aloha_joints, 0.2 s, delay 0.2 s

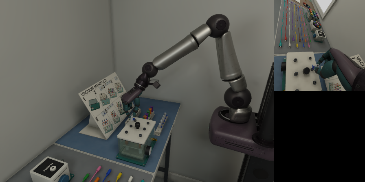R joints -4 23 23 102 24 27 -52, 500 263 198, 0 -1 -100, 55 83 -1, 2, tips 16 33 124, 16 57 125, 7 44 63, -10 42 56, -22 41 51. Torso joints 721. Base. Camera 112 912 643, 44 -81 -39, -88 -48 -1
[-0.070, 0.405, 0.398, 1.781, 0.415, 0.472, -0.915, 0.02, 0.016, 0.033, 0.124, 0.016, 0.057, 0.125, 0.007, 0.044, 0.063, -0.010, 0.042, 0.056, -0.022, 0.041, 0.051, 0.721, 0.000, 0.000, 0.000]

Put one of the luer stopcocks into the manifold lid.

[-0.225, 0.489, 0.347, 1.726, 0.342, 0.393, -0.780, 0.00, 0.016, 0.041, 0.121, 0.018, 0.049, 0.122, 0.007, 0.044, 0.064, -0.010, 0.042, 0.056, -0.021, 0.040, 0.052, 0.721, 0.000, 0.000, 0.000]
